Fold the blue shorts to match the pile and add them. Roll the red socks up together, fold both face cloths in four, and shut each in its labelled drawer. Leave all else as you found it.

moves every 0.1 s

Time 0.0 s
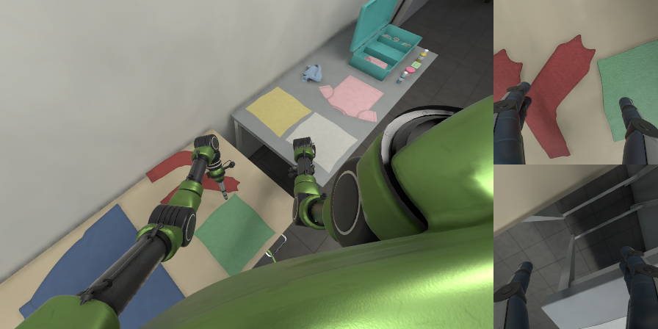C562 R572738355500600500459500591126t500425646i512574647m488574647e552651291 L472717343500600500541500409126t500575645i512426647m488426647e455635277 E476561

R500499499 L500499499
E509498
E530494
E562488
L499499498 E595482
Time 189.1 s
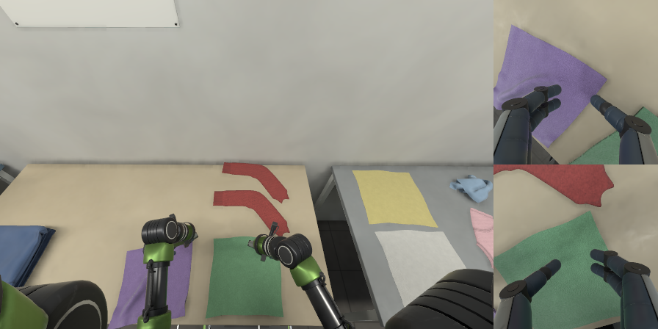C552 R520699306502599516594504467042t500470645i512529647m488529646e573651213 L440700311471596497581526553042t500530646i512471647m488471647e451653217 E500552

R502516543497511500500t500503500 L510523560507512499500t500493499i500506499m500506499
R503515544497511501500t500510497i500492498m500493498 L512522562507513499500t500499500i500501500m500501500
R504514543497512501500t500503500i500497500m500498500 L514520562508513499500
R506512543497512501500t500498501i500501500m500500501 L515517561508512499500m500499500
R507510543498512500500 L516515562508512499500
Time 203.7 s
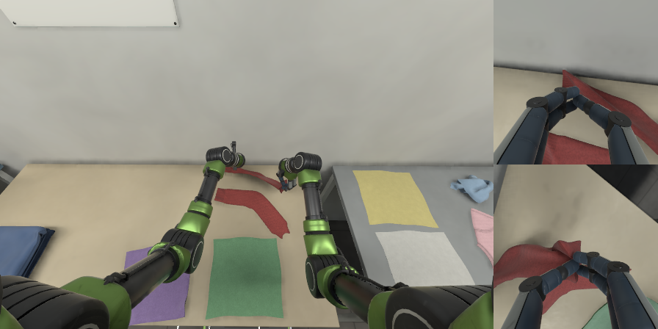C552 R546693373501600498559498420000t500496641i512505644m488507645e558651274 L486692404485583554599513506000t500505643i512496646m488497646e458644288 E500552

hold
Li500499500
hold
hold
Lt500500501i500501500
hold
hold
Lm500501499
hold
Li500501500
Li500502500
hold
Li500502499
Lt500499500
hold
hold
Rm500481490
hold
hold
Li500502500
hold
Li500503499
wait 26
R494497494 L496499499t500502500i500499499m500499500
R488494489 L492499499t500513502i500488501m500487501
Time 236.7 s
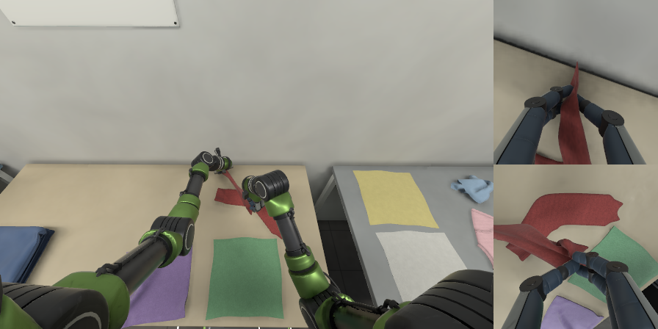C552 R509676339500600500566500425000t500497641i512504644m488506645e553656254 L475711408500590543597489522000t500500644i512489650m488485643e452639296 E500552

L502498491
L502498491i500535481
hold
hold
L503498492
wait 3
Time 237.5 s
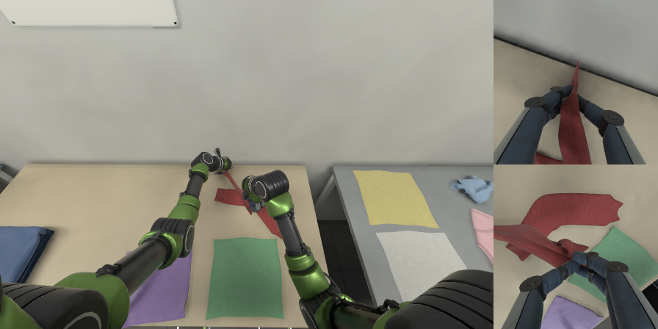C552 R509676339500600500566500425000t500497641i512504644m488506645e553656253 L475711407500590543597489521000t500499644i512489650m488485643e452640295 E500552

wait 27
L502498491
L502498490
L502498489
L503498488
L503498488
L503498488
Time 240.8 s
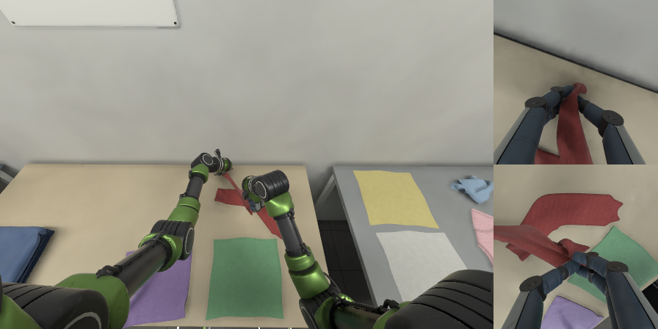C552 R509676339500600500566500425000t500497641i512504644m488506645e553656253 L476711406501591542597489521000t500499644i512489650m488485643e452641293 E500552

L500495495t500479485i500532484m500503499
L500499497t500484490i500527487m500499501
L500500498t500489494i500522490m500494502
L500500497
hold
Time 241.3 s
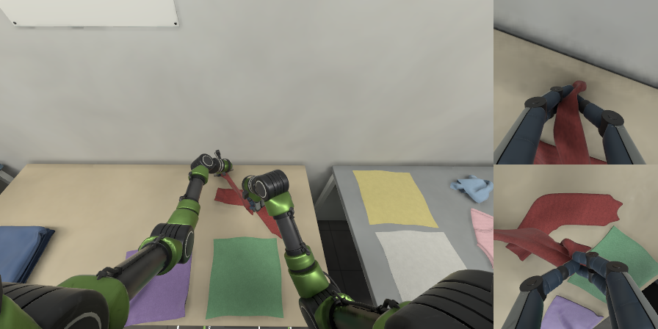C552 R509676340500600500566500425000t500497641i512504644m488506645e553656255 L476710404501591542597489521000t500499644i512489650m488480644e452642293 E500552

L500498495m500499500
hold
L500498496
hold
hold
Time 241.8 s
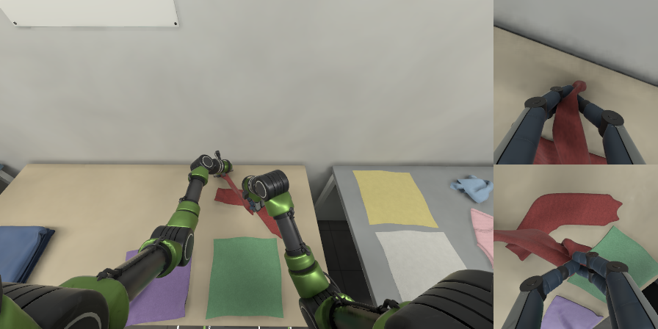C552 R509675340500600500566500425000t500497641i512504644m488506645e553656255 L476710403501591542597489521000t500499644i512489650m488479644e452643292 E500552

hold
hold
hold
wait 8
R507500503 L500494499499498499500
R514502507 L501490498498496499500
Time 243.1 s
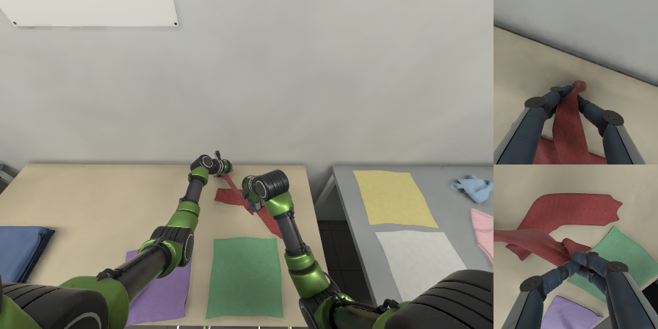C552 R510675340500600500566500425000t500497641i512504644m488506645e553656255 L476710403501591542597489522000t500499644i512489650m488479644e452643291 E500552

R520503510500501500500 L501486498498494498500
R522503511 L502485498498494498500
R522503512 L501484498498493497500
R522503512500501500500 L501484498497493497500
R522503512 L501484498497493497500
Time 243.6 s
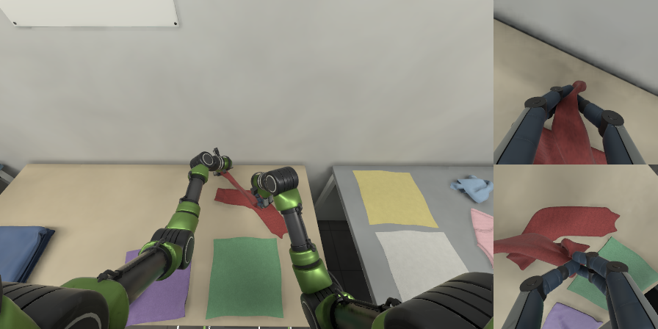C552 R517677344500600500565500424000t500497641i512504644m488506645e554656256 L476705403500592540595487529000t500499644i512489650m488479644e452644290 E500552

R522503512 L501484498497493498500
R522503512500501499500 L501484498498494498500
R522503512 L501485498498494498500
R522502512500501500500 L501484498498494497500
R522502512500501500500 L501485498497493497500
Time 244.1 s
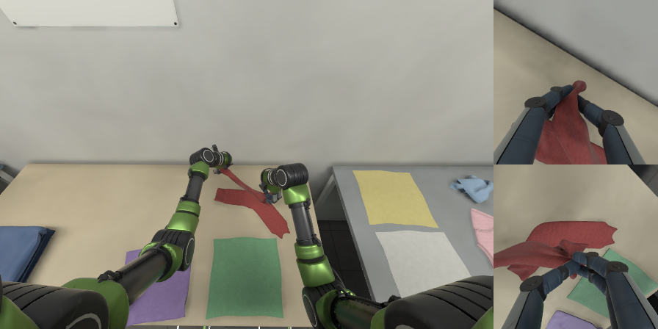C552 R526678350500600500565500424000t500497641i512504644m488506645e555656259 L476698402500593536591485539000t500499644i512489650m488479644e452645289 E500552

R522503513 L502484497497492497500
R521504513500501500500 L503485497497491497500
R520504513 L503485496498490497500
R519504513501501500500 L503486496498490497500
R518503514 L503486496498490497500
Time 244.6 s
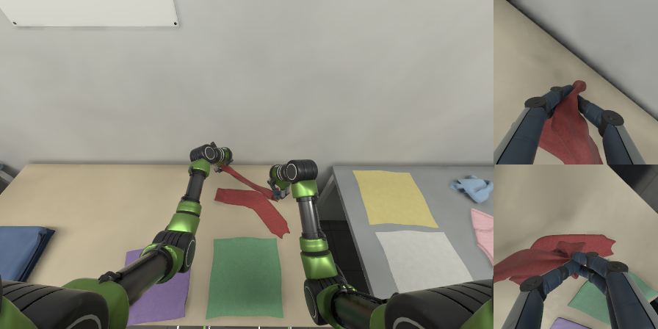C552 R535680356500600499564500423000t500497641i512504644m488506645e556655262 L477693401500595532585483551000t500499644i512489650m488479644e453645288 E500552

R519503514501501499500 L503486496498490497500
R519503513500501499500 L503486496497490497500
R519504513 L503486496497490497500
R518504513500501500500 L503486496497490497500
R519504513 L503486496498490497500
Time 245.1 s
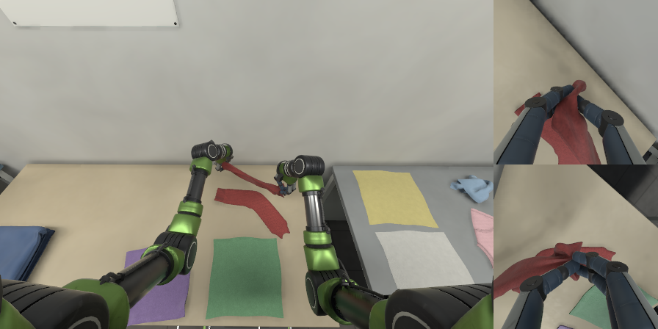C552 R541681361500600500563500422000t500497641i512504644m488506645e557654266 L478688400500596529577482561000t500499644i512489650m488479644e454645287 E500552

R519504513500501500500 L503486496498490497500
R518503513 L503486497498491497500
R513501509 L502489498498493498500
hold
hold
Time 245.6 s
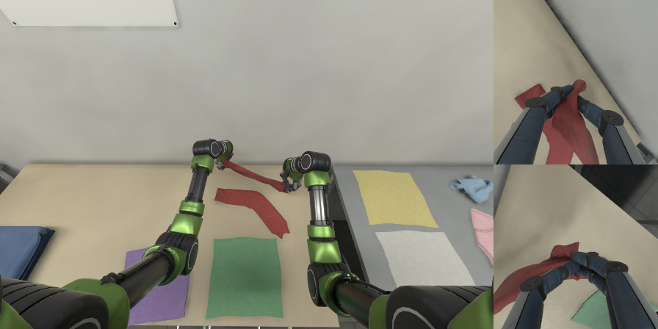C552 R548683366500600499562500422000t500497641i512504644m488506645e559653270 L479683399500597526568481571000t500499644i512489650m488479644e455645287 E500552

hold
hold
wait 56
R500500499 L500500498
R500504498500501500500 L500504497498498499500
R500508496 L499508495495496499500
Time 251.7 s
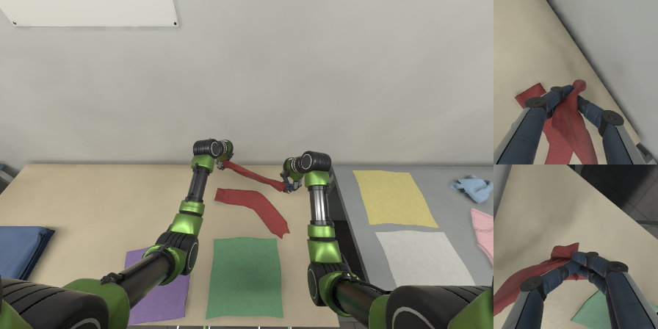C552 R549683366500600500562500421000t500497641i512504644m488506645e559653270 L479683399500597525567481572000t500499644i512489650m488479644e455645287 E500552

R499512495501501500500 L499511494493495499500
R499513494 L499512494493495499500
R498512492 L498512491495496499500
R496510490 L496510489
R495509488 L495509487
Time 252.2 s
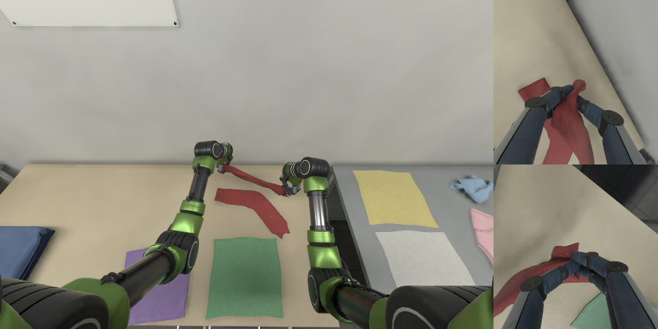C552 R548688364500600500561500421000t500497641i512504644m488506645e558654266 L479688397500598518563486577000t500499644i512489650m488479644e455645287 E500552

R494509486 L494509487
R495509486 L494509487
R495509487 L494509487
R495510487 L494509487
R495510487 L495509487
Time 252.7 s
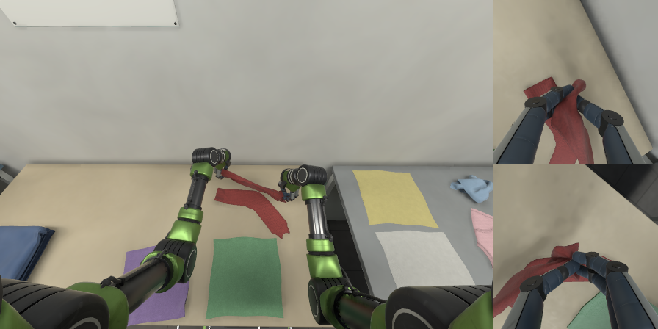C552 R546692359500600500561500421000t500497641i512504644m488506645e558655260 L477692391500598518562486577000t500499644i512489650m488479644e454648283 E500552

R494511487 L494511487
R494511487 L494511487
R494510488 L494510488
R495510487 L495511487
R495510488 L495510488
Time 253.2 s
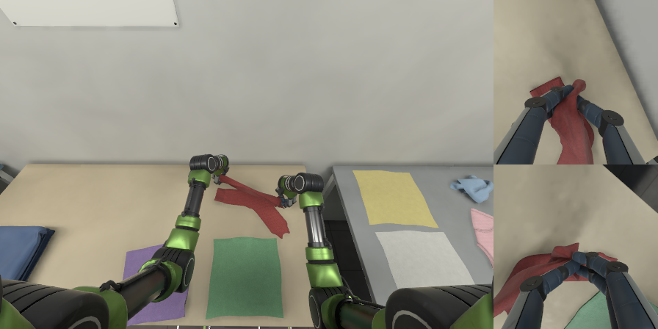C552 R544697354500600500561500421000t500497641i512504644m488506645e558656255 L474696387500598518562486577000t500499644i512489650m488479644e453650278 E500552

R495511487 L495511487
R495511487 L495511487
R495511487 L495511487
R495511487 L494511487
R494511487 L494510487
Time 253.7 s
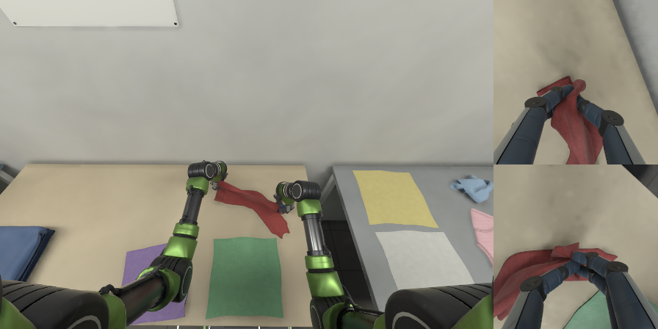C552 R542701350500600500561500421000t500497641i512504644m488506645e558657250 L472701382500598518562486577000t500499644i512489650m488479644e452652273 E500552

R494511488 L494511487
R494511487 L494511487
R495512486 L494511487
R494511486 L494511486
R494511486 L494511486
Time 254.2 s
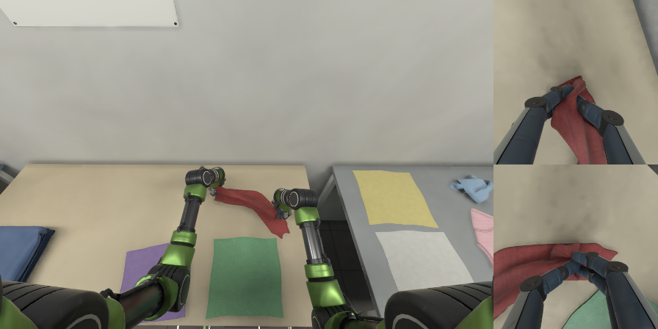C552 R539706345500600500561500421000t500497641i512504644m488506645e558657245 L470706377500598517562486577000t500499644i512489650m488479644e451654267 E500552

R494511487 L495511487
R495511487 L495512486
R495512486 L495512486
R494512486 L494511486
R494511487 L494511487
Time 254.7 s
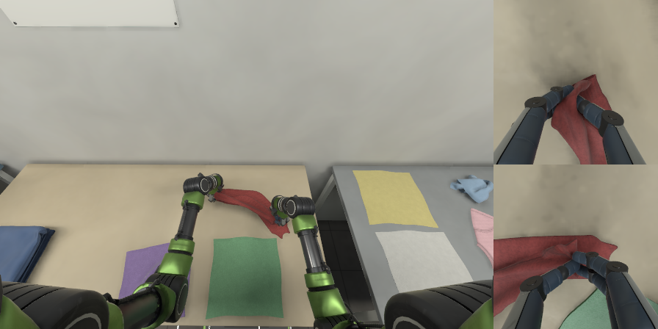C552 R537710340500600500561500421000t500497641i512504644m488506645e559657240 L468710372500598518562486577000t500499644i512489650m488479644e450655262 E500552

R496508490 L496507491
hold
L499501497
hold
hold
hold
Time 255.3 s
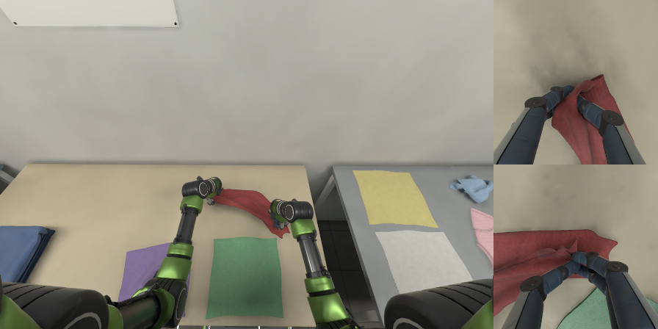C552 R536713338500600500561500421000t500497641i512504644m488506645e559657238 L467713370500598518562486577000t500499644i512489650m488479644e449655260 E500552

hold
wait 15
R500493501 L502493502
R501487503 L503487504499499500500
R501482504500501500500 L504482506499498500500
R501480504 L505480507
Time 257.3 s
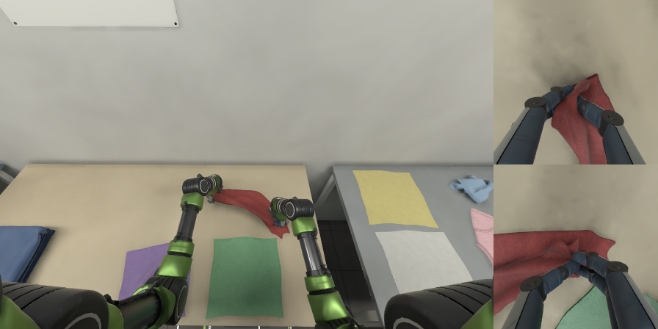C552 R536709339500600500561500421000t500497641i512504644m488506645e559657239 L468709371500599517561487578000t500499644i512489650m488479644e450655262 E500552

R501479505 L505480507499498499500
R501479504 L505479507
R501479505 L505479507499498499500
R501479504 L505479506
R502479505499501500500 L505479506498498500500
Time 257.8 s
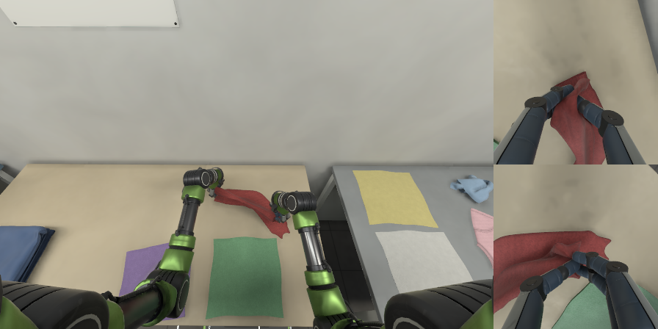C552 R537701341500600500560500420000t500497641i512504644m488506645e559657241 L470701374500599515559487579000t500499644i512489650m488479644e450654265 E500552

R502479505 L504479507
R502480505 L505479507
R501481505500501500500 L505480508499499500500
R503484509 L508484510
R505489513 L510488514
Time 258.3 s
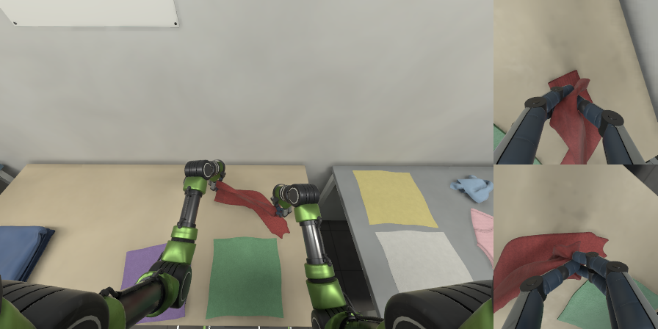C552 R538694344500600500559500419000t500497641i512504644m488506645e558657245 L472694378500599514558489581000t500499644i512489650m488479644e451653270 E500552

R507493516 L513493516500499500500
R507495518 L514494518
R508495519500501500500 L514495519500499500500
R508495519 L514494519
R508495519 L514495518500499499500
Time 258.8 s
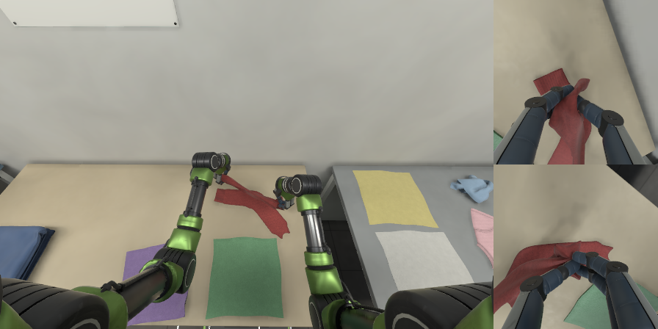C552 R540692350500600500559500419000t500497641i512504644m488506645e558657252 L477692384500599514557489581000t500499644i512489650m488479644e454650278 E500552

R507495519 L514495518
R508495519 L514494518
R507496517501501500500 L513495517500499500500
R504500509 L508500510
R500504500 L502504501
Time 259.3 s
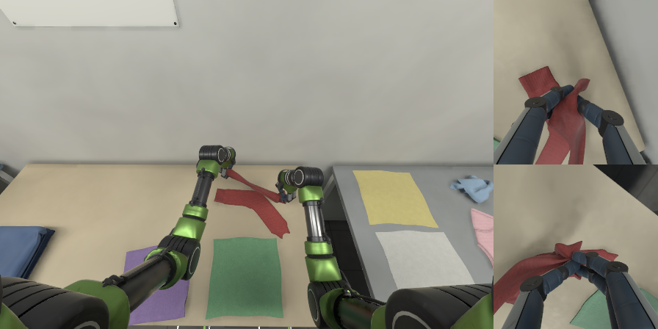C552 R543691357500600500558500419000t500497641i512504644m488506645e557656259 L482691392500599513556489582000t500499644i512489650m488479644e456646285 E500552

R497508493 L498508493
R496510490 L495510490
R495511489 L495511489
R495511489 L494511490
R495511490 L495511490
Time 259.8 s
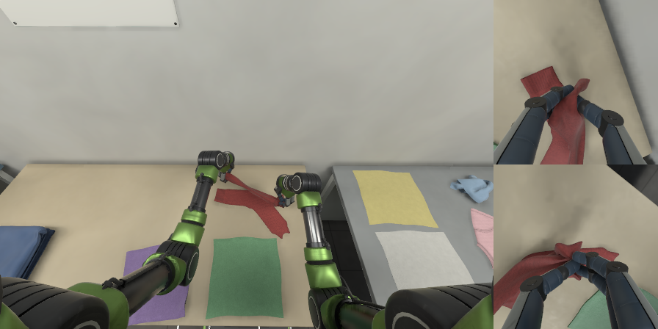C552 R542695354500600500558500419000t500497641i512504644m488506645e558656255 L481695388500599513556489582000t500499644i512489650m488479644e455648282 E500552

R496511490 L494511490
R496512488 L494511490
R496512487 L494512489
R495512487 L494513488
R495513487 L493512488
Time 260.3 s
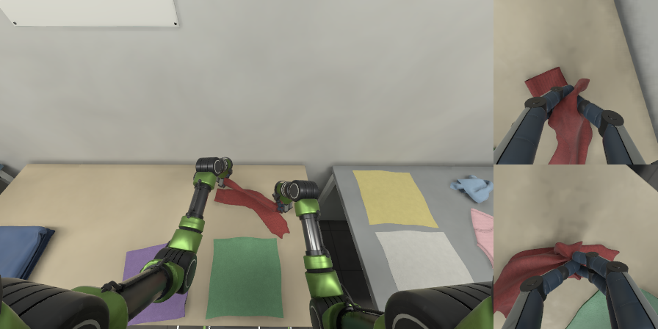C552 R540700350500600500558500418000t500497641i512504644m488506645e558657251 L478700385500599513556489582000t500499644i512489650m488479644e454650278 E500552

R495513488 L493513488
R496513488 L493513488
R496513488 L494513488
R496513487 L494512488
R496513487 L494512488
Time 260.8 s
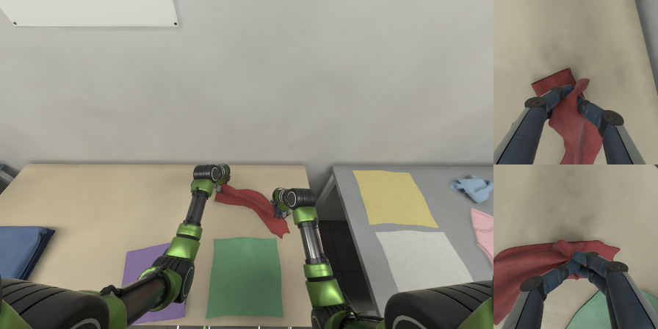C552 R538705346500600500558500418000t500497641i512504644m488506645e558657246 L476705380500599513556489582000t500499644i512489650m488479644e453652273 E500552

R496513487 L494512489
R496513487 L493513488
R496512488 L493513488
R496513487 L493512488
R496512488 L494512489
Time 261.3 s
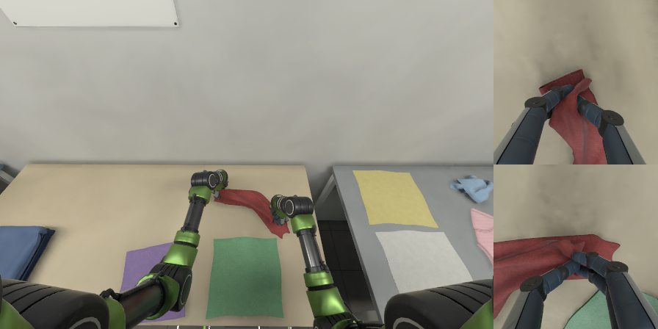C552 R537711341500600500558500419000t500497641i512504644m488506645e559657241 L473711376500599513556489582000t500499644i512489650m488479644e452653269 E500552

R497508491 L496509491
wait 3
R500500499
hold
Lt500490494
Rt500510494i500492495m500489494 Lt500498497i500514493
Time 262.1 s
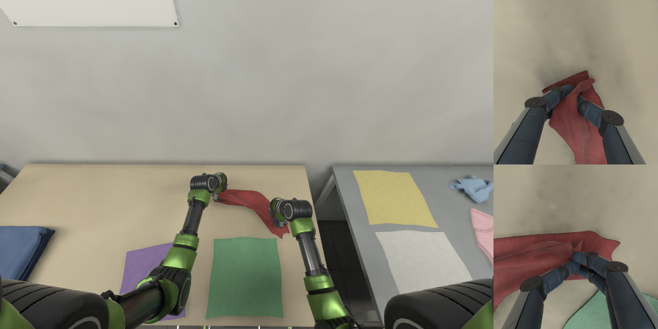C552 R536713339500600500558500418000t500497641i512504644m488506645e559657239 L472713374500599513556489582000t500499644i512489650m488479644e451654267 E500552

Rt500492502i500507501m500504500 L499499499t500513501i500499496m500499502
Rt500480504i500518502m500515501 Lt500523502i500489497m500498502
Rt500478505i500519503m500517502 Lt500525503i500486498
Ri500514502 Li500488499
Rt500494502i500506501m500506501 Lt500506500i500495500
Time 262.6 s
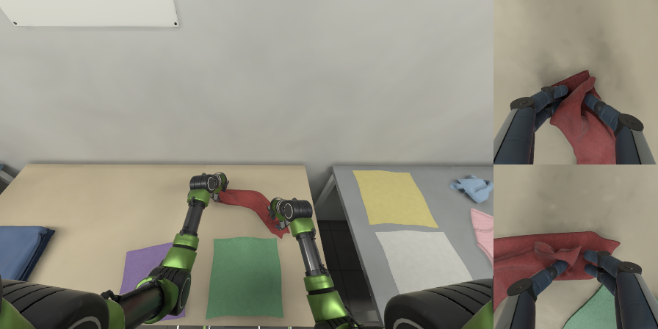C552 R536713339500600500558500418027t500477645i512522647m488521647e559657239 L472713374500599513556489582029t500524646i512478647m488477646e451654267 E500552

Rt500499500
R500499499
L500498499t500499500
R500498499
hold
R501498499
L499498499
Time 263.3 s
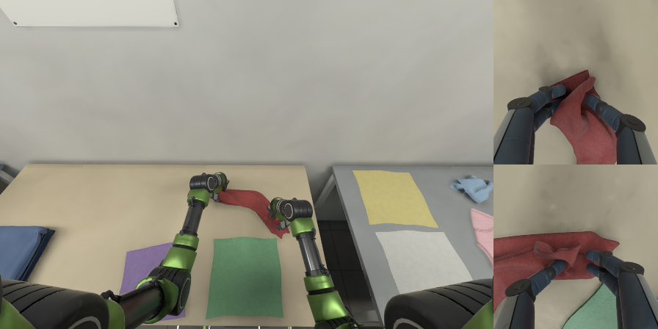C552 R536712339500600500558500418030t500476645i512523647m488523647e559657239 L472712374500599513556489582030t500524646i512477647m488477646e451654267 E500552

R501498498
hold
R501498498t500497501i500503500m500503500 L499498499t500503500i500497500m500497500
R503498495 L495498498
R505498492t500497500 L491497498
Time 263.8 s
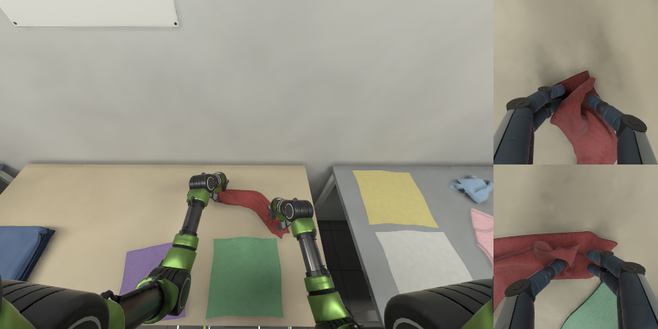C552 R537712339500600500558500419034t500474646i512525647m488525647e559657238 L472712374500599513556489582034t500526646i512475647m488475646e451654266 E500552

R507497489 L487497497
R508497487 L486497497
R509497487 L485497496
R508498487 L485497497
R508497487 L485498496
